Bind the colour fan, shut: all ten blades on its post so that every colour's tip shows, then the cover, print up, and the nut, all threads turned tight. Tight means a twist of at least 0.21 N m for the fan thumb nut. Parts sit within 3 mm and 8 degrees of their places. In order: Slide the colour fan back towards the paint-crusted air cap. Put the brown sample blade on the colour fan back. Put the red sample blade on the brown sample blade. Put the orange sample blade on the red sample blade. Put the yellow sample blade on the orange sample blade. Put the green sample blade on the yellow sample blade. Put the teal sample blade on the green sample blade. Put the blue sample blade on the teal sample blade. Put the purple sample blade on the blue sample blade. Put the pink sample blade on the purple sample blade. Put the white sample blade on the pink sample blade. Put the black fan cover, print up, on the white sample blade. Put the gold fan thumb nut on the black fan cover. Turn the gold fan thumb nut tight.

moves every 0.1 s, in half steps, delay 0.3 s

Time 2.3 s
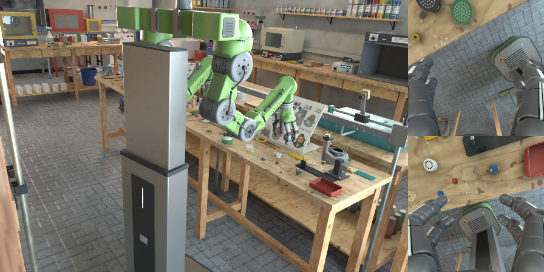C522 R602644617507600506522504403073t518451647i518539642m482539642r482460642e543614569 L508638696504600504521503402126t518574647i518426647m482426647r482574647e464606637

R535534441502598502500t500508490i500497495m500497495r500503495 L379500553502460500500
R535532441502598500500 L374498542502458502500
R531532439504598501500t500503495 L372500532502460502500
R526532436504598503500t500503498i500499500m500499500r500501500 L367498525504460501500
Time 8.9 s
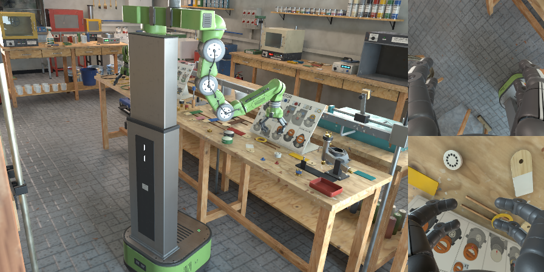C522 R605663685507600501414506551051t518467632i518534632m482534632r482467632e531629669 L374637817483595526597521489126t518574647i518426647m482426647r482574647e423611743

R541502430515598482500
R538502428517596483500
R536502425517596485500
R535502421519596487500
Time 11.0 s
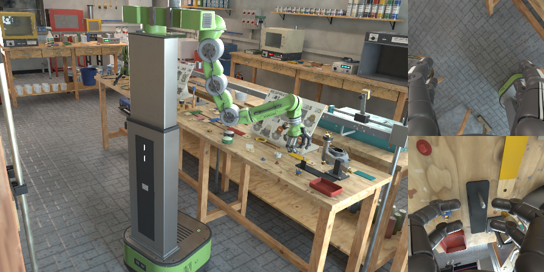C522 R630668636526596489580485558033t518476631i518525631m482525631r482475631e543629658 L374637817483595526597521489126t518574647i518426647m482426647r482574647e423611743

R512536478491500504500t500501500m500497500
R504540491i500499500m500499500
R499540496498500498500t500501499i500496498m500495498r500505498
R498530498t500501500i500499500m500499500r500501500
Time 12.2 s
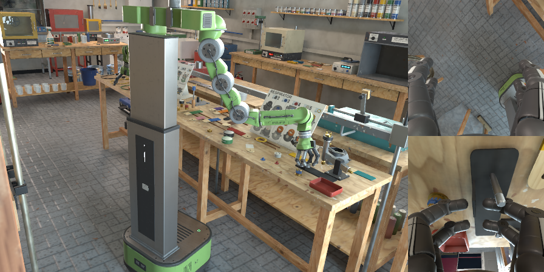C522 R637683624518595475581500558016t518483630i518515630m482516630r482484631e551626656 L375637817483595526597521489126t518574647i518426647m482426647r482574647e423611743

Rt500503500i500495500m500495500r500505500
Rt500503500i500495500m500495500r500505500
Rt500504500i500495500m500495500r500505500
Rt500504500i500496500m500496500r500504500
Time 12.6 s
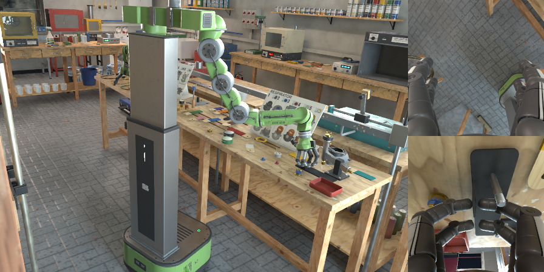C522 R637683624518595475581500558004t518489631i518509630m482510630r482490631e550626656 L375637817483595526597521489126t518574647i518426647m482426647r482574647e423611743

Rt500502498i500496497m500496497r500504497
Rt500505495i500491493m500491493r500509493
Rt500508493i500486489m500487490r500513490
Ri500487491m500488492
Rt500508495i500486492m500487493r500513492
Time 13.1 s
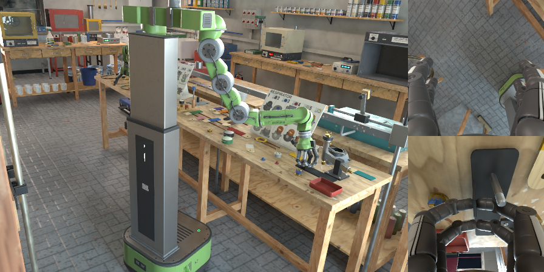C522 R637682624518595475581500558000t518491631i518507631m482506630r482494631e550626656 L374637817483595526597521489126t518574647i518426647m482426647r482574647e423611743

R498498500
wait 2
R491498504
R482498511
R470500521
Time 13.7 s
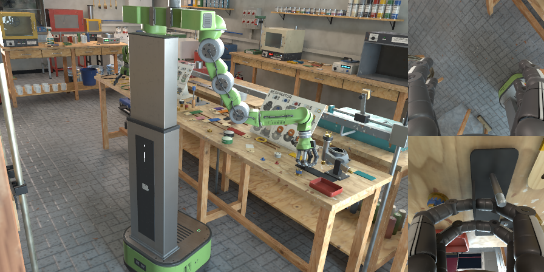C522 R637683624518595475581500558000t518491630i518506630m482505629r482494630e550626656 L375637817483595526597521489126t518574647i518426647m482426647r482574647e423611743

R458498529
R451500534
R451500536
R453500534
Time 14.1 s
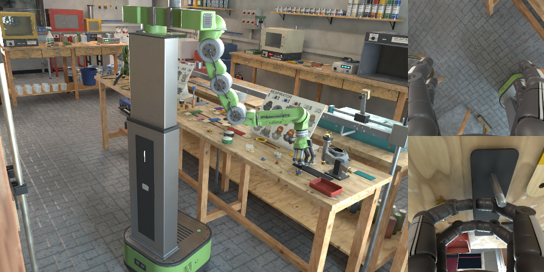C522 R631683628518595475581500558000t518491630i518506630m482505629r482494630e544629658 L375637817483595526597521489126t518574647i518426647m482426647r482574647e423611743

R456500531
R465500524
R477500516t500507496i500490494m500491494r500510494
R489500506t500502499i500496498m500497498r500504498
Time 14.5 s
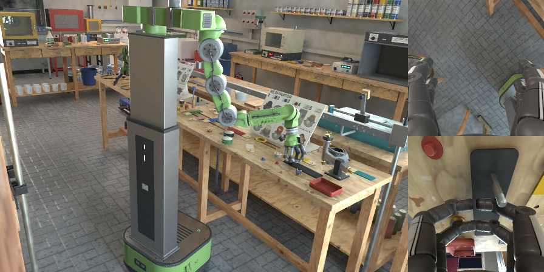C522 R622683636519595475581499558000t518491630i518506630m482505629r482494630e534633662 L374637817483595526597521489126t518574647i518426647m482426647r482574647e423611743

Rt500499500i500501500m500501500r500499500
Rt500498500
Rt500498500i500502500m500501500r500498500
Rt500498500i500502500m500502500r500498500
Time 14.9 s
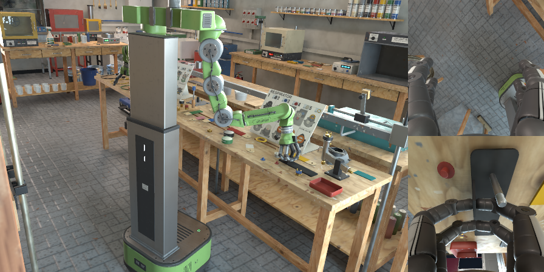C522 R619683638518595475581500558000t518490630i518506630m482506630r482494630e531634662 L374637817483595526597521489126t518574647i518426647m482426647r482574647e423611743

Rt500494500i500508500m500507500r500494500
Rt500493500i500509500m500509500r500492500
Rt500496500m500508501
Rr500495500
hold
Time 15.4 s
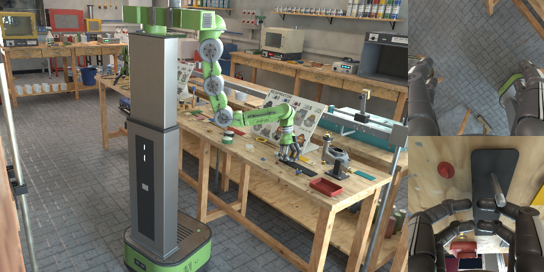C522 R619683638518595475581500558012t518484630i518513630m482512630r482488630e532634662 L374637817483595526597521489126t518574647i518426647m482426647r482574647e423611743

hold
Rm500501500
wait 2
R498482500t500495500i500505500m500505500r500495500
R498460502t500489501i500511500m500511500r500489500
R497430508502498500500t500484502i500516502m500516502r500484502
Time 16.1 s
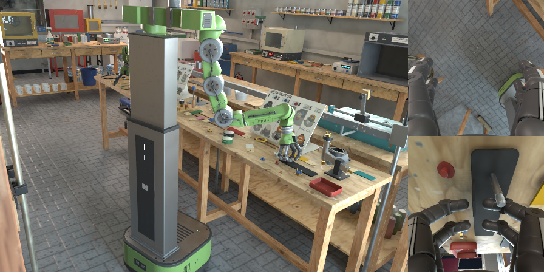C522 R619683638518595475581500558018t518483630i518517630m482517631r482483630e532634662 L374637817483595526597521489126t518574647i518426647m482426647r482574647e423611743

R494414519506494499500
R488436555516482499500r500492502
R479474592526468501500
R477496614526462505500
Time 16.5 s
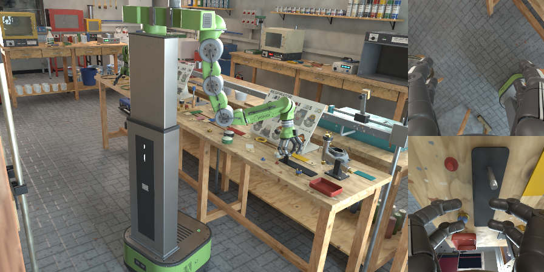C522 R618670640519595477580498560045t518469632i518530632m482530632r482470632e533633662 L375637817483595526597521489126t518574647i518426647m482426647r482574647e423611743

R478502620521460510500
R478504620510460512500
R474506619504460511500
R470504619501460506500
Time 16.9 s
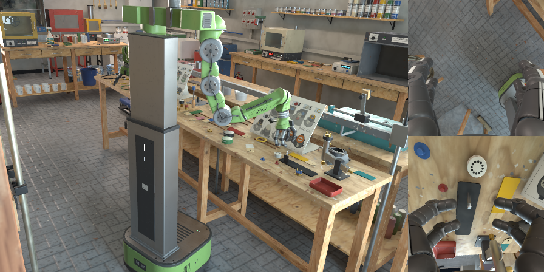C522 R614667663520598497563489577051t518466632i518533632m482533633r482467633e530633665 L374637817483595526597521489126t518574647i518426647m482426647r482574647e423611743

R468502618501460504500
R464502618502458502500
R461504617502458500500
R457504616502458498500
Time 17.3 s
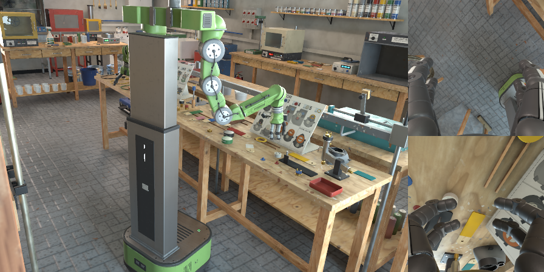C522 R608668688514599503539492592051t518466633i518533632m482533633r482467633e529633669 L375637817483595526597521489126t518574647i518426647m482426647r482574647e423611743

R455504612503460496500
R451504611505460495500
R447502610505460493500
R444502610508462491500
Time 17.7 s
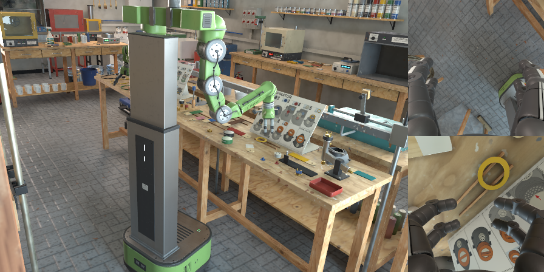C522 R599669713514599507510492599051t518466633i518533632m482533633r482467633e527633674 L374637817483595526597521489126t518574647i518426647m482426647r482574647e423611743

R440504607510462492500
R437504602512462490500
R433502600512462490500
R429502599512464492500
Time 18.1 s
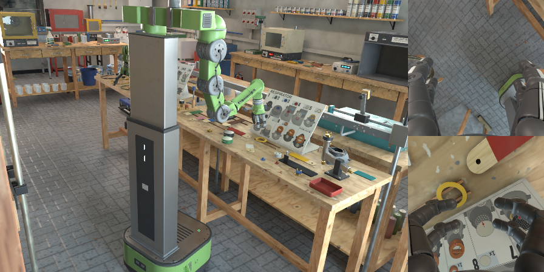C522 R588669737517598514481489598051t518466633i518533632m482533633r482467633e524633677 L374637817483595526597521489126t518574647i518426647m482426647r482574647e423611743

R427502599509466494500
R426502596505466495500
R422502594502464498500
R424504592500466500500
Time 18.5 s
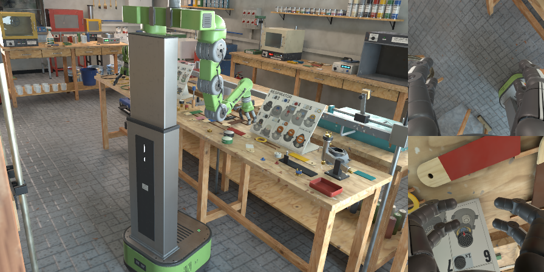C522 R573670758518595525456485589051t518466633i518533632m482533633r482467633e522633681 L374637817483595526597521489126t518574647i518426647m482426647r482574647e423611743

R432504583500470500500
R453510559502480500500
R474516532502488500500
R492512511
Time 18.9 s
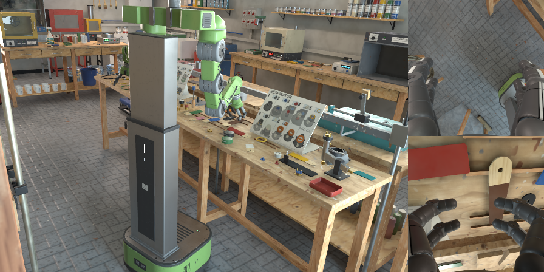C522 R558671778513595528436487576051t518466633i518533632m482533633r482467633e522631691 L374637817483595526597521489126t518574647i518426647m482426647r482574647e423611743

R500502502
hold
hold
R501506504493500503500
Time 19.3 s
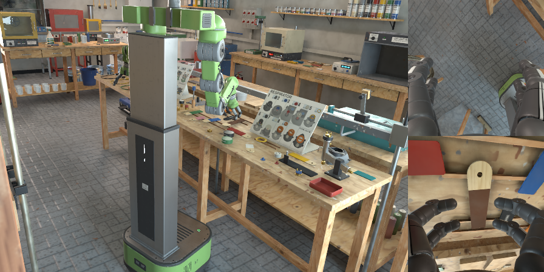C522 R554673782511595529432486572051t518466633i518533632m482533633r482467633e521630693 L374637817483595526597521489126t518574647i518426647m482426647r482574647e423611743

R506514513484500507500
R510520522476500510500
R511526526472500511500
R511526528470500511500
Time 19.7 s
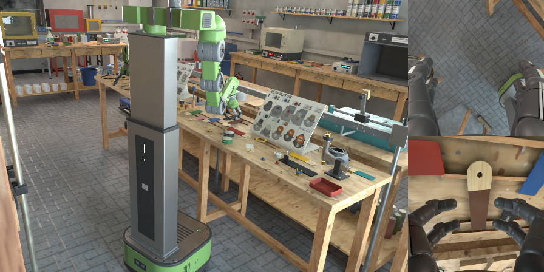C522 R554675784509597524432489573051t518466633i518533632m482533633r482467633e523628698 L374637817483595526597521489126t518574647i518426647m482426647r482574647e423611743

R510526522474500509500
R506526511484500507500
R502528502
R500526498500500500500
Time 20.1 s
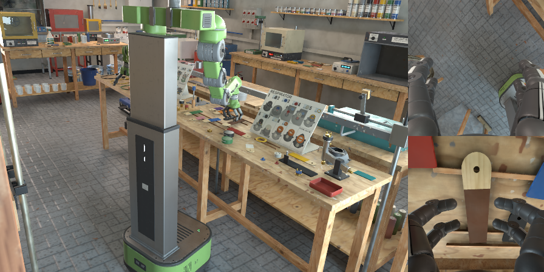C522 R557681789501600502433499574051t518466633i518533632m482533633r482467633e529617715 L374637818483595526597521489126t518574647i518426647m482426647r482574647e423611743

R501522496
R500512498
hold
R500500498
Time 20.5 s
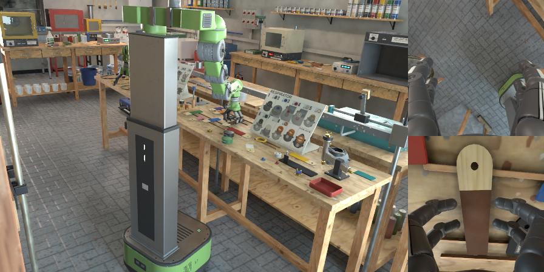C522 R557687790500600500433500574051t518466633i518533632m482533633r482467633e531615718 L374637817483595526597521489126t518574647i518426647m482426647r482574647e423611743

Rt500504498i500497498m500497498r500503498
Rt500506498i500495498m500495498r500505498
hold
Ri500496499m500496499r500504499
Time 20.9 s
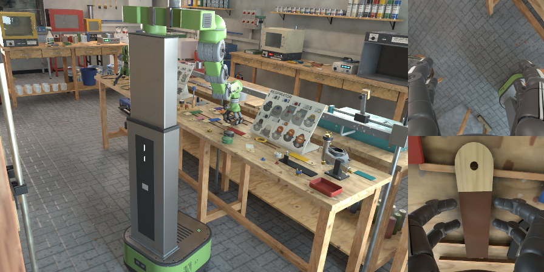C522 R557688790500600500433500574050t518467632i518533632m482533632r482467632e531615718 L374637817483595526597521489126t518574647i518426647m482426647r482574647e423611743

Rt500504500i500495500m500495500r500505500
Rt500502500i500499500m500495500r500505500
Rt500503499i500497499m500497499r500503499
Rt500504498i500494497m500495497r500505497
hold
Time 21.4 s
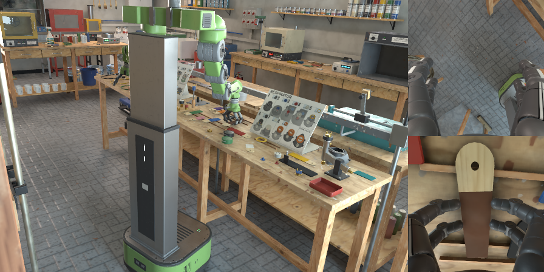C522 R557688790500600500433500574040t518473631i518528631m482528631r482473631e531615718 L374637817483595526597521489126t518574647i518426647m482426647r482574647e423611743

Ri500495498m500495498r500504498
Ri500496499
Rt500504499i500495499m500495499r500504499
Rt500505499i500494499m500494499r500505499
R499500496t500505498i500493498m500493498r500506498
R499488496
R499470494t500507497i500491497m500491497r500508497
R503442482504502499500
R505424462509504497500i500489496m500490496r500510496
R510428425513508494500t500508497m500489496
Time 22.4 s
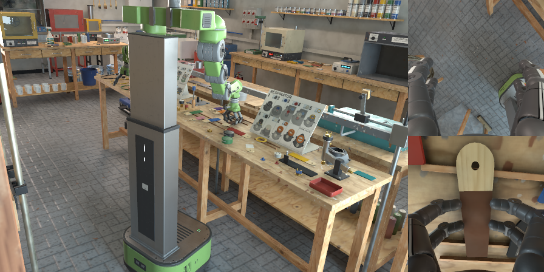C522 R557686789500600500433500574037t518473631i518527630m482527630r482474630e530616717 L374637817483595526597521489126t518574647i518426647m482426647r482574647e423611743

R513440395520514491500t500509496i500488495m500488495r500511496
R517446381522516490500i500487495m500487495r500512496
R519442386520518491500t500510495i500486494m500486494r500513495
R522438388505520497500e486520432
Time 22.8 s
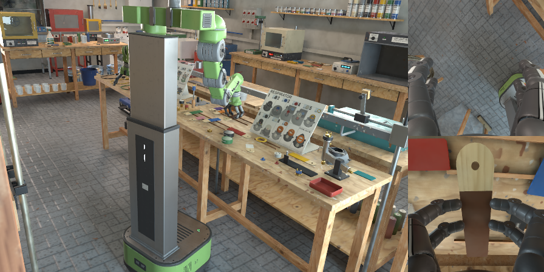C522 R558672779504600508436496577037t518474631i518527630m482527630r482474630e526626700 L374637818483595526597521489126t518574647i518426647m482426647r482574647e423611743

R523438396489520504500t500511495i500484494m500484494r500515494e503502472
R527454419484520509500
R529474440486518510500t500512495i500483493m500483493r500516493
R532484447486518510500t500513494i500482492m500482492r500517493
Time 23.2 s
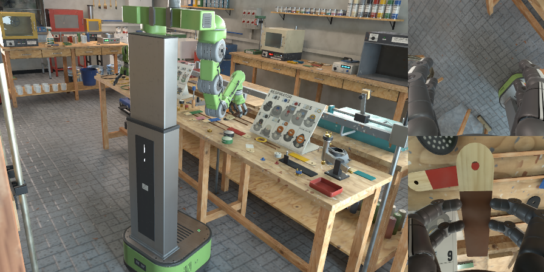C522 R563659755510598517447490584037t518474630i518527630m482527630r482474630e522631684 L374637817483595526597520489126t518574647i518426647m482426647r482574647e423611743

R539484440488520508500
R560488426493530505500
R581494413496538501500
R586500406498540500500
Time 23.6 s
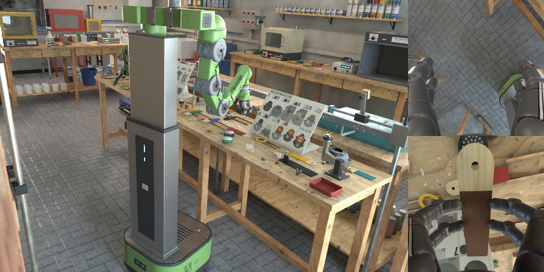C522 R569653742504600507459495591037t518474631i518527630m482527631r482474630e524624681 L374637818483595526597521489126t518574647i518426647m482426647r482574647e423611743

R583500401500542498500
R576500396500542498500
R566504392498542500500
R557512388498542500500
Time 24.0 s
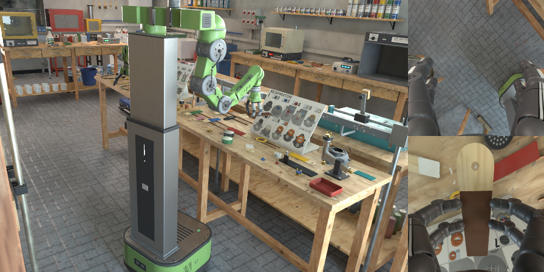C522 R585652723504600504485496599037t518474631i518527630m482527631r482474630e528622677 L374637817483595526597521489126t518574647i518426647m482426647r482574647e423611743

R549520385498540498500
R542524382498540498500
R534524380498540498500
R524526378498540498500
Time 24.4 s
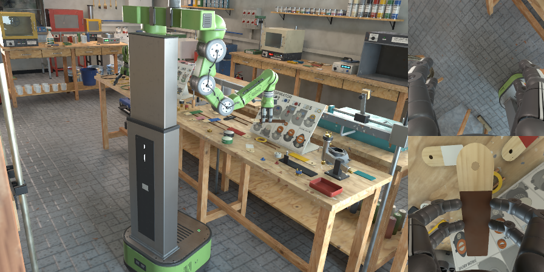C522 R598654701505600503516496599037t518474631i518527630m482527631r482474630e531624672 L374637817483595526597521489126t518574647i518426647m482426647r482574647e423611743

R517526375498542498500
R508526375498542500500
R500526374498540500500
R490526376498540502500
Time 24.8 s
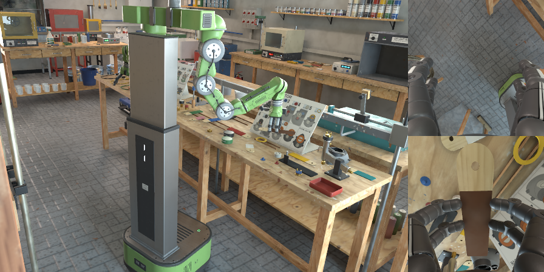C522 R605660675506600501543496590037t518474631i518527630m482527631r482474630e531628666 L374637817483595526597521489126t518574647i518426647m482426647r482574647e423611743

R487524380500540502500
R500522390499534504500
R513518405499528506500
R518510434499518504500
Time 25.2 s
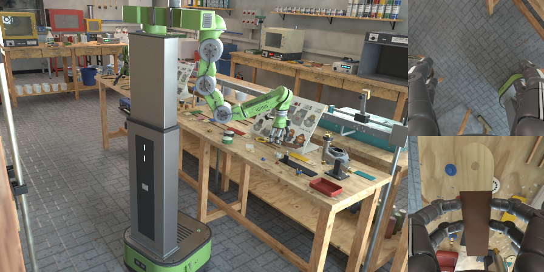C522 R604666649504600500568497573037t518474631i518527630m482527631r482474630e530630661 L374637817483595526597521489126t518574647i518426647m482426647r482574647e423611743

R515504462500510502500
R509500483
hold
hold
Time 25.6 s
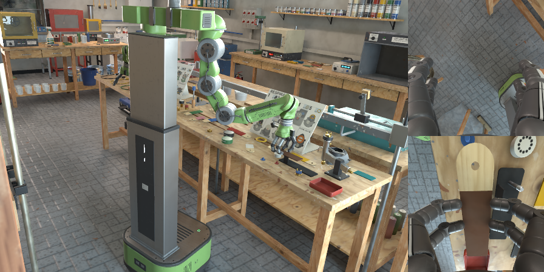C522 R606669632501600501580499560037t518474631i518527630m482527631r482474630e536628656 L374637817483595526597521489126t518574647i518426647m482426647r482574647e423611743

hold
hold
hold
R500500500
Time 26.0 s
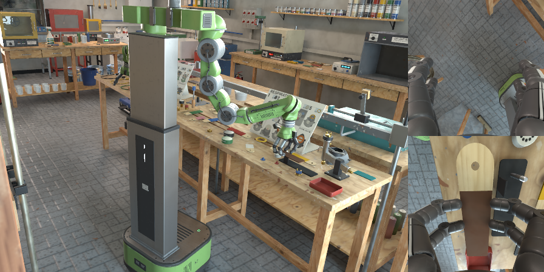C522 R607669631501600500581499559037t518474631i518527630m482527631r482474630e537628655 L374637817483595526597521489126t518574647i518426647m482426647r482574647e423611743

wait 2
R509500504
R523500508
R544500514500502500500
R562500519498502500500
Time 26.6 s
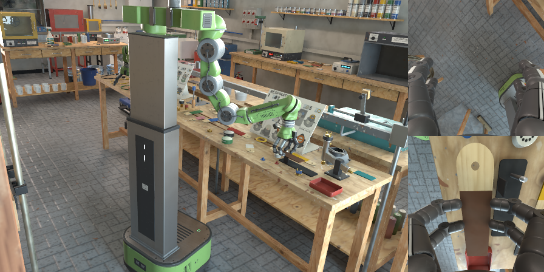C522 R608670631501600500581499559037t518474631i518527630m482527631r482474630e538628655 L374637817483595526597521489126t518574647i518426647m482426647r482574647e423611743

R567504522498502500500
R561508521
R540512515
R518514511
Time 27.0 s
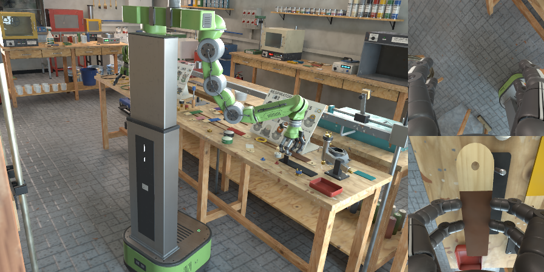C522 R620670635500600499581500558037t518474631i518527630m482527631r482474630e547625655 L374637817483595526597521489126t518574647i518426647m482426647r482574647e423611743

R505508505
hold
hold
hold
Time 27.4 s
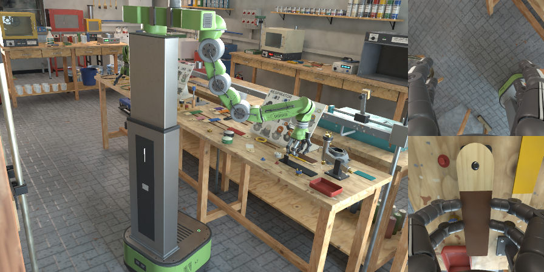C522 R626673638500600499581500558037t518474631i518527630m482527631r482474630e552624655 L375637817483595526597521489126t518574647i518426647m482426647r482574647e423611743

hold
hold
hold
hold
R496498497
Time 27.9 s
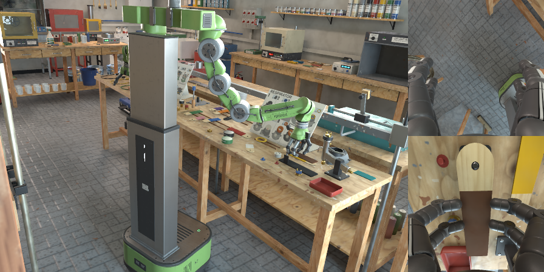C522 R626673638501600499581500558037t518474631i518527630m482527631r482474630e551624655 L375637817483595526597521489126t518574647i518426647m482426647r482574647e423611743

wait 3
R500506502500500498500
R500512502
R498522502
R498530500
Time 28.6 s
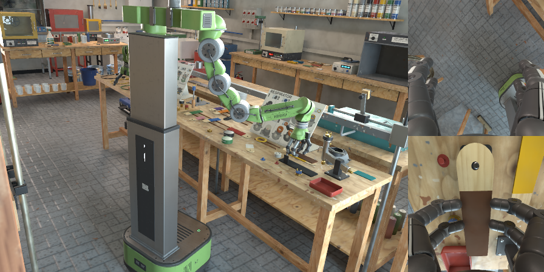C522 R626673638501600499581500558037t518474631i518527630m482527631r482474630e551624655 L375637817483595526597521489126t518574647i518426647m482426647r482574647e423611743

R498542500
R498548498500500498500
R498546498
R500532498t500510495i500486494m500486493r500513494
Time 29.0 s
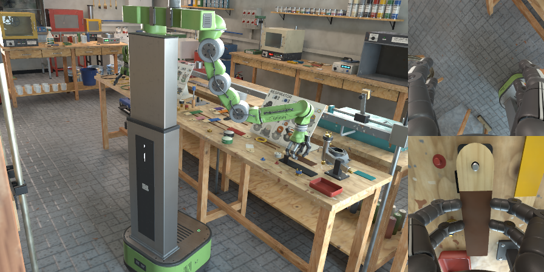C522 R626678638501600499581499558037t518474631i518527630m482527631r482474631e550625656 L374637817483595526597521489126t518574647i518426647m482426647r482574647e423611743

R498516500t500504498i500495498m500495498r500505498
Rt500499500i500501500m500501500r500499500
R498500500t500498500m500502500
Rt500497500i500502500m500503500r500497500
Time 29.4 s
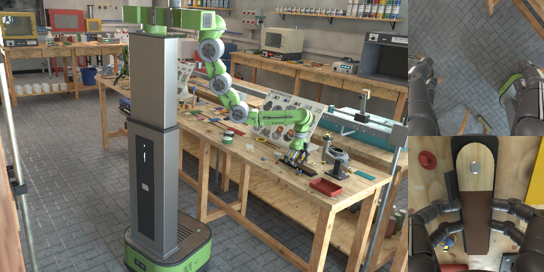C522 R626687638502600500581499558037t518474631i518527630m482527631r482474631e550626656 L375637817483595526597521489126t518574647i518426647m482426647r482574647e423611743

Rt500495500i500505500m500505500r500495500
Rt500495501i500505501m500505501r500494501
hold
Rt500498501r500497501
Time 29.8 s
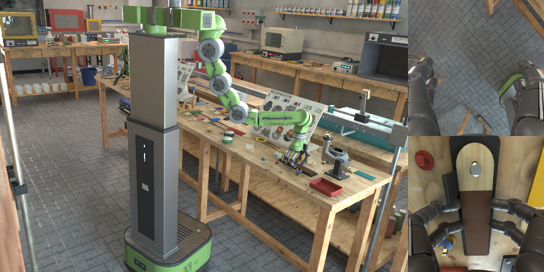C522 R626688638502600499581499558040t518472631i518528630m482529631r482473631e549626656 L374637817483595526597521489126t518574647i518426647m482426647r482574647e423611743

Ri500501501
hold
hold
R498488500
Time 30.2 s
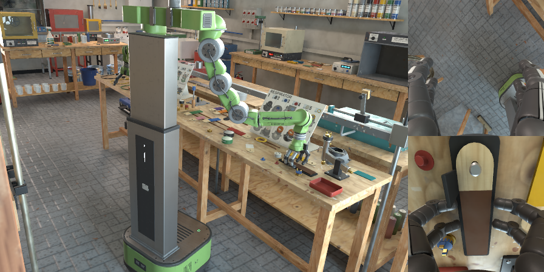C522 R626688638502600499581499558050t518467632i518533632m482533632r482467632e549626656 L375637817483595526597521489126t518574647i518426647m482426647r482574647e423611743

R498478500
R498462498
R498454500
R500456500
R498472500
R498486498
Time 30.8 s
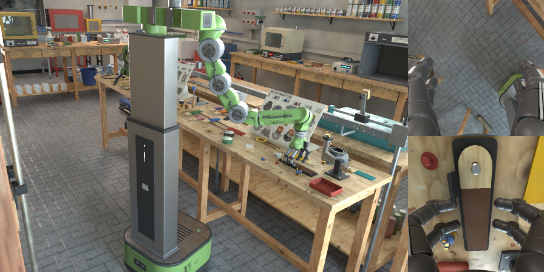C522 R626682638502600499581498558050t518467632i518533632m482533632r482467632e549625656 L375637817483595526597521489126t518574647i518426647m482426647r482574647e423611743

hold
hold
hold
hold
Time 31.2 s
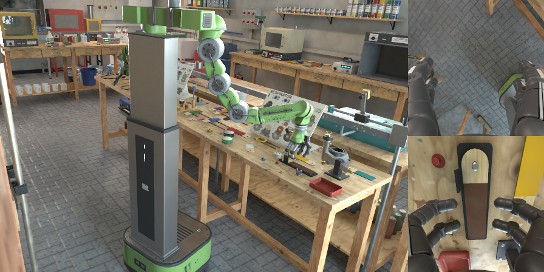C522 R626677638502600499581499558050t518467632i518533632m482533632r482467632e550625655 L374637817483595526597521489126t518574647i518426647m482426647r482574647e423611743

R498498500t500495505i500505505m500505505r500495505
Rt500484513i500518513m500518513r500482513
Rt500468515i500527515m500527515r500473515
Rt500467510i500531510m500531510r500469510
Rt500476503i500520504
Rt500488499i500514500m500515500r500485500
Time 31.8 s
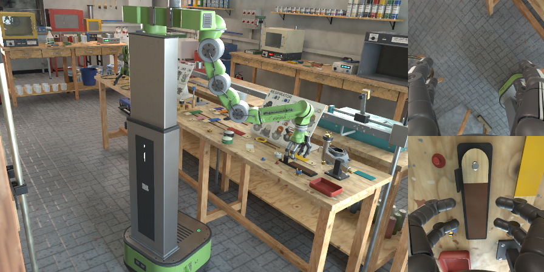C522 R626677638502600499581499558071t518457641i518544641m482544641r482456641e550625655 L375637817483595526597521489126t518574647i518426647m482426647r482574647e423611743

Ri500507499
hold
R498496500t500505500i500497500m500497500r500503500
R498480500t500512500i500491500m500490500r500510500
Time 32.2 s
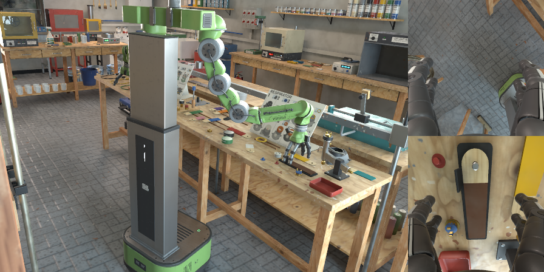C522 R626677638502600499581499558126t518427647i518571647m482572647r482428647e550625655 L375637817483595526597521489126t518574647i518426647m482426647r482574647e423611743

R499462504500496498500t500513500i500488500m500488500r500512500
R499450530498480489500t500510500i500489500m500489500r500511500
R497450562494460479500t500506500i500489500m500489500r500510500
R491462594490438468500t500505500i500489500m500489500r500511500
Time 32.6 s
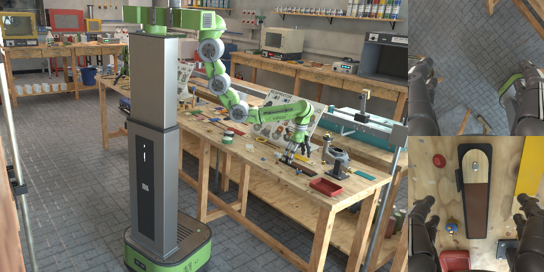C522 R626674638502600499581498558117t518434647i518567647m482567647r482433647e550624656 L375637817483595526597521489126t518574647i518426647m482426647r482574647e423611743

R488476614486424463500t500504500i500489500m500489500r500511500
R481490625485416471500t500505500i500489500m500489500r500510500
R477498626485414483500t500507500i500489500m500489500r500511500
R472502623485412495500t500508500i500489500m500489500r500511500
